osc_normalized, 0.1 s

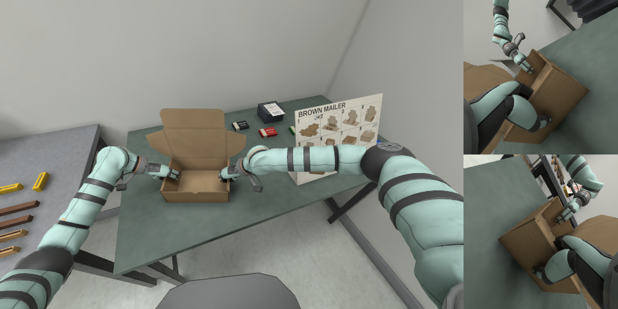R 494 -37 36, 26 -1 -97, 16 99 3, 3, tips 12 33 102, 17 48 103, 5 49 104. L 514 189 43, 20 -16 -97, 5 99 -15, 16, tips 12 -27 103, 16 -55 104, 3 -56 105. Base. Head -5 42. Camera 127 -9 592, 67 -7 -74, -9 -100 1

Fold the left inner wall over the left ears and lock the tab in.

[0.000, 0.000, 0.000, 0.000, 0.000, 0.000, 1.00, 0.000, 0.000, 0.000, 0.000, 0.000, 0.000, 0.000, 0.000, 0.000, 0.005, -0.001, 0.019, -0.076, 0.036, -0.014, 1.00, 0.000, 0.000, 0.000, 0.000, 0.000, 0.000, 0.000, 0.000, 0.000, 0.000, 0.000, 0.000, 0.000, 0.000]
